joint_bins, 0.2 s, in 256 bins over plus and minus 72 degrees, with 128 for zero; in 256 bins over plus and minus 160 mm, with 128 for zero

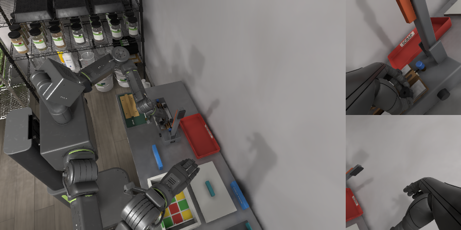R joints 148 97 -93 114 112 -75 0, 380 -371 1343, 44 23 -87, 76 41 50, 81, tips 13 -10 103, 18 89 104, 3 90 105, -11 90 102, -24 88 86. L joints 96 36 -118 119 42 -66 98, 487 90 935, -1 0 -100, -100 5 1, 16, tips 12 -26 103, 21 -54 105, 5 -55 105, -9 -36 47, -19 -35 42. Torso joints 759. Base. Camera 233 -575 1978, 26 54 -80, 93 -35 7

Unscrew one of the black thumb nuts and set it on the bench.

128 127 128 127 128 128 128 255 128 128 128 128 128 128 128 128 128 128 128 128 128 128 128 138 114 118 123 144 119 160 5 127 136 131 129 125 129 128 124 130 128 128 128 128 128 128 125 128 128 128
